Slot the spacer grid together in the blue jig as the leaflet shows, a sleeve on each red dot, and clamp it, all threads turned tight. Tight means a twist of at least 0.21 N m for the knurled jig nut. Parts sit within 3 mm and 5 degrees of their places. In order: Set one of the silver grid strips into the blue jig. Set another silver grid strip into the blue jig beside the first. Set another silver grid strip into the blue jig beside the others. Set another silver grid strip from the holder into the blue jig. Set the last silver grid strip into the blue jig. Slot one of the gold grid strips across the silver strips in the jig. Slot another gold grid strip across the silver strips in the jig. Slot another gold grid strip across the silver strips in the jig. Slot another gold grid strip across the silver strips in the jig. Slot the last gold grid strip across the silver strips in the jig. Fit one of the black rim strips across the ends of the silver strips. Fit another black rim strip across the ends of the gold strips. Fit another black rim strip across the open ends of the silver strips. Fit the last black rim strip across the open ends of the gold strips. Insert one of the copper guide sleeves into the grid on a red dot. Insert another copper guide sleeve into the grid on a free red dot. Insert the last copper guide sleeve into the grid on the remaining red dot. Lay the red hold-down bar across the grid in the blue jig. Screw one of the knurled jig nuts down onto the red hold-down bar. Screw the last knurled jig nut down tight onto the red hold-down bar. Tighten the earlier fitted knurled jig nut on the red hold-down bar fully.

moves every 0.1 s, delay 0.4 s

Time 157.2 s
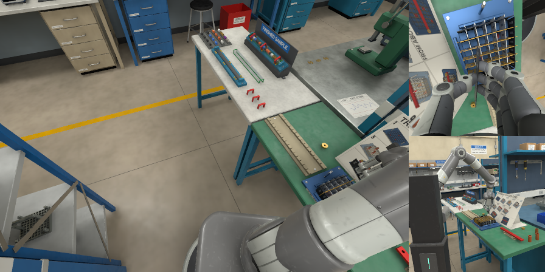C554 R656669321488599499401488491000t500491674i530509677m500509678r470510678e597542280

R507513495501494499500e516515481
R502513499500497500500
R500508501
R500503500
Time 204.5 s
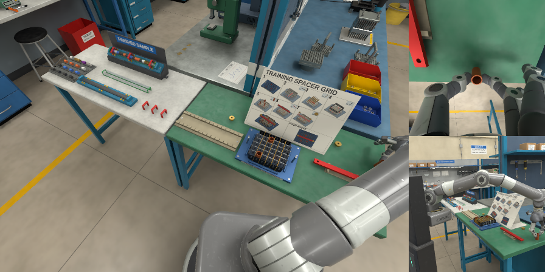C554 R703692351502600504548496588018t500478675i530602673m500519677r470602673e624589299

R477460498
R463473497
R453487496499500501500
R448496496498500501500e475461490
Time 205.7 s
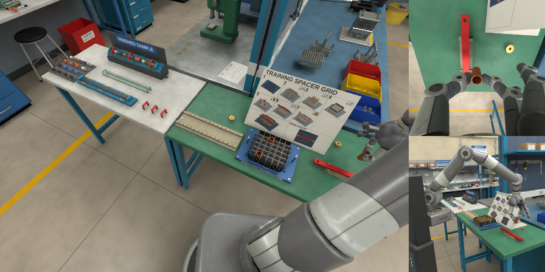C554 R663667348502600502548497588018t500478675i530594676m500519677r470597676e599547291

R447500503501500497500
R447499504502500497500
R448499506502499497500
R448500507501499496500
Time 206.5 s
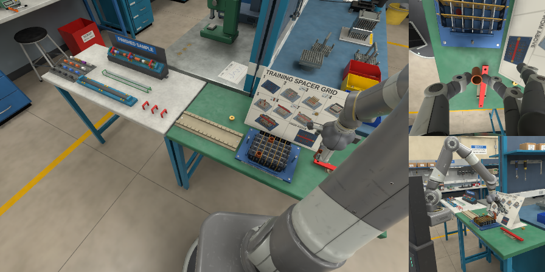C554 R616667350510599505547491588018t500478675i530594676m500519677r470597676e571530287

R455511507502500496500
R466517505501500497500
R483520503501500499500e501505516
R495517501e505505513
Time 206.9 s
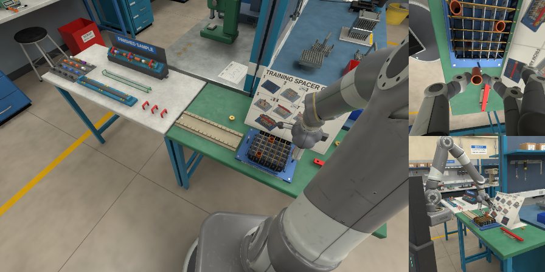C554 R592667353518598508546485587018t500478675i530594676m500519677r470597676e558526285

R500508500e503503507
R500502500e501501502
hold
hold
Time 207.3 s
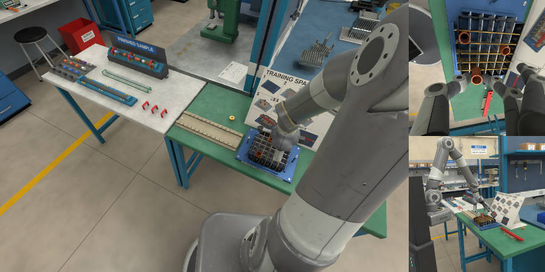C554 R580674355522597510545481587018t500478675i530594676m500519677r470597676e554527290

R500499500
hold
R500500500500500499500
R500500500
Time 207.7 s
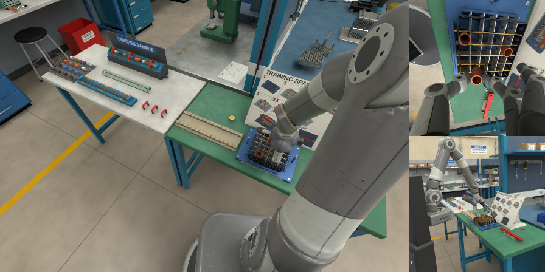C554 R580676355521597510545481587018t500478675i530594676m500519677r470597676e554528292

hold
hold
R501501500
R501503500
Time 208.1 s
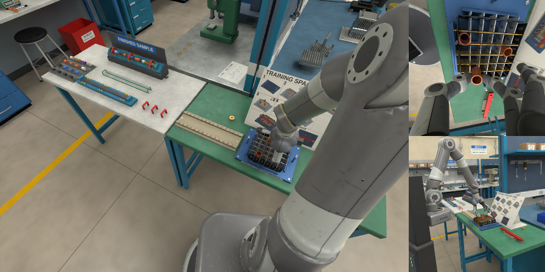C554 R580676355522597510545481587018t500478675i530594676m500519677r470597676e554528292

R501505499499500499500
R501505499
R501505500
R500504500
hold
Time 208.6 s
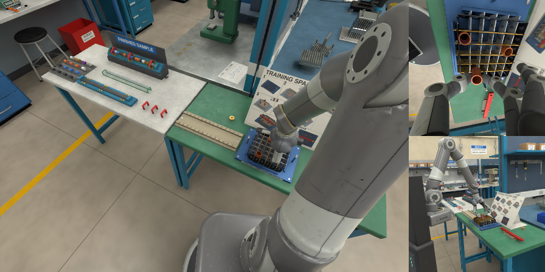C554 R580676355522597510545481587018t500478675i530594676m500519677r470597676e554528293

R499501499
R498501499500500501500
R499501500499500504500
R502500500498500506500
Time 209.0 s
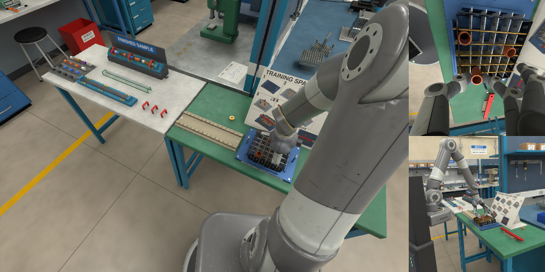C554 R581679354523597509545481587018t500478675i530594676m500519677r470597676e554529295

R504501500497500508500
R504501501497500509500
R504502502498500509500
R504503501498500508500
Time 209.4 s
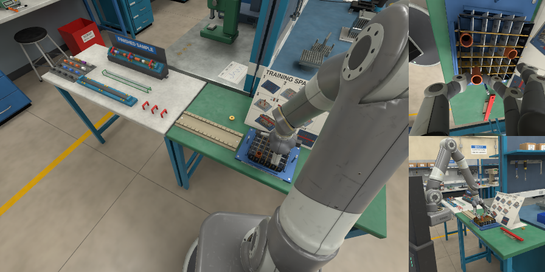C554 R580679354520598508545483588018t500478675i530594676m500519677r470597676e555529295

R503504501499500505500
R502504501500500502500
R501504500
R500504500
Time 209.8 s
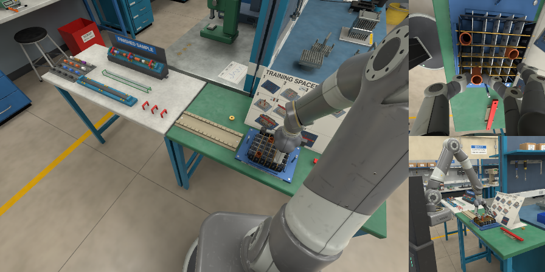C554 R581680355508600504547492588018t500478675i530594676m500519677r470597676e564531295

R500504500
R500504500
R500503500
hold
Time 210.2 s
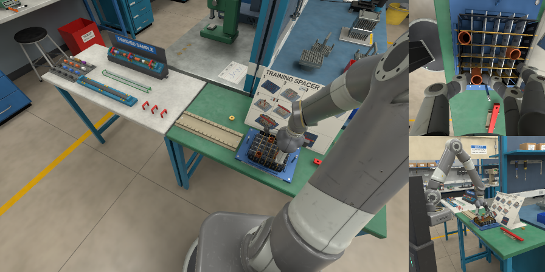C554 R582682355504600503547496588018t500478675i530594676m500519677r470597676e568533296

hold
hold
Rt500505499m500492498
Rt500499500m500499500
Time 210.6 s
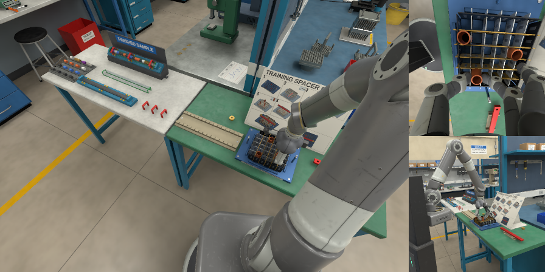C554 R582683355504600503547496588018t500478675i530594676m500519677r470597676e568533297

Rt500498500m500501500
Rt500497500m500502500
Rt500497500m500504500
Rt500494500i500509496m500508500r500508496
Rt500494500i500519490r500516491
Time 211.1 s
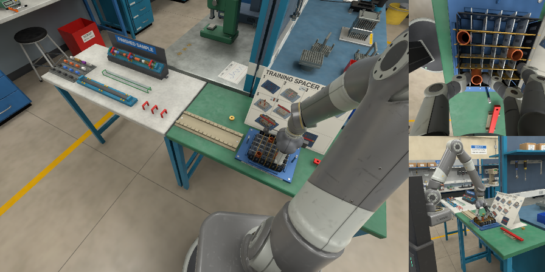C554 R582683355504600503547495588019t500477676i530594676m500519677r470597676e568533297

Ri500518490m500506500r500521487
Ri500516490r500517488
Ri500513491r500511491
Rt500499500i500510492r500508493
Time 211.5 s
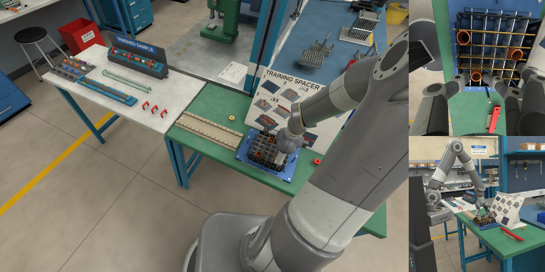C554 R582683355504600503547495588027t500473676i530596675m500523678r470598675e568533297

Ri500507494r500505496
Rr500505496
Ri500505496
hold
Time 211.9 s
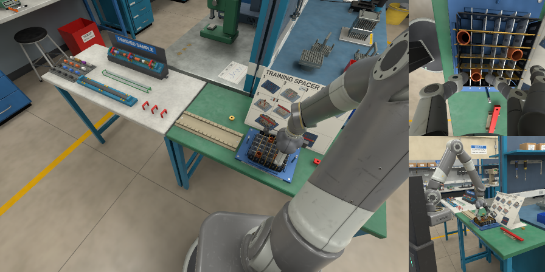C554 R582683355504600503547495588037t500469676i530618663m500529678r470619662e568533297

R500493499
R500481499i500501499r500502498
R510474496
R527476491499500501500
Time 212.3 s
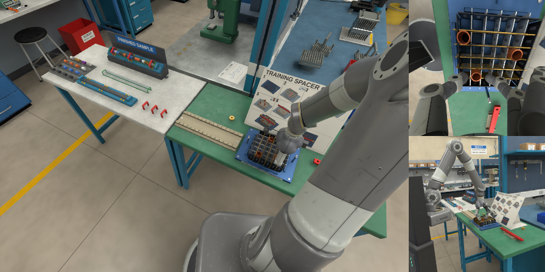C554 R582683355504600503547495588038t500468676i530622660m500529678r470623658e568533297

R544484487r500503497
R555494484499500502500
R557499482
R554500483499499501500e526507493
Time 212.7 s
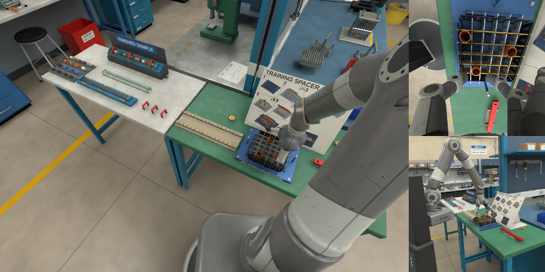C554 R584676354504600503547495588038t500468676i530625657m500529678r470623659e566530292

R552500484e526509494
R552500487499500500500e524510496
R551500491
R552501494500499499500
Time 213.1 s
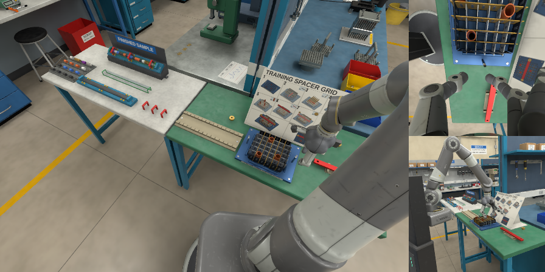C554 R606672347501600502547497588038t500468676i530625657m500529678r470622659e573531287

R551502499501499499500
R549503504502500499500
R539507506
R523513504501500498500
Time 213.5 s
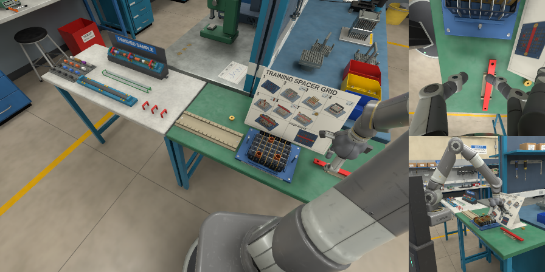C554 R629672342500600501546499589038t500468676i530625657m500529678r470622659e585535285

R509513502
R502507501
hold
hold
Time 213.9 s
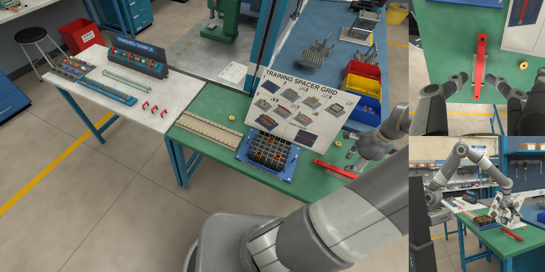C554 R650674343500600503545498589038t500468676i530625657m500529678r470622659e596543286

hold
hold
hold
R511509495500501500500
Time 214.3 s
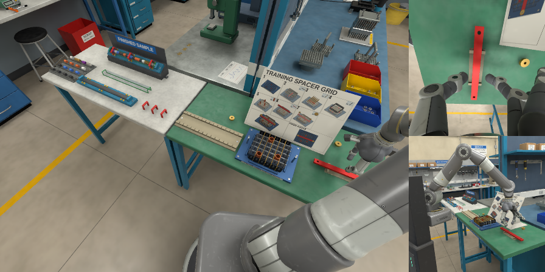C554 R653678343502600503545496589038t500468676i530625657m500529678r470622659e598545287

R520520491500502500500
R518531491
R510535495501501500500
R504529498
R501519499
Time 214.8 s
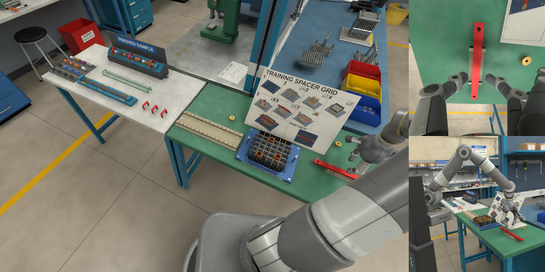C554 R657680342502600503546496589038t500468676i530625657m500529678r470622659e600546287

R500510500
R499504500500500500500
hold
hold
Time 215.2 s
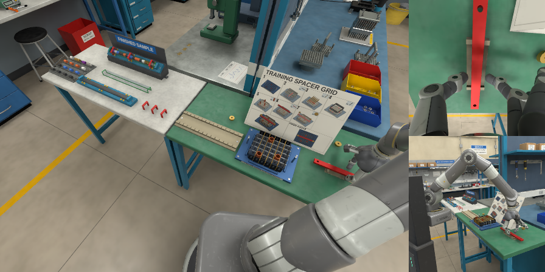C554 R660694340502600504547496588038t500468676i530625657m500529678r470622659e607554289

hold
Rt500508500m500493500r500502498
Rt500512500m500489500
Rt500512500m500489500
Rt500503499i500499501m500495499
Rt500510496i500496504m500483493r500500499
Rt500520490i500493506m500468484r500497503
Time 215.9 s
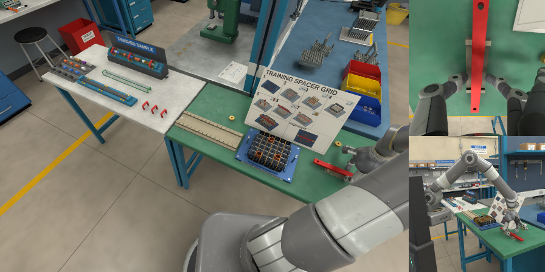C554 R660696340502600504547496588036t500469676i530625657m500528678r470622659e608556290

Rt500526487i500492507m500462479r500494505
Rt500525488i500491507m500463480r500493505
Rt500526489i500493505m500462480r500493505
Rt500525489i500494504r500494504
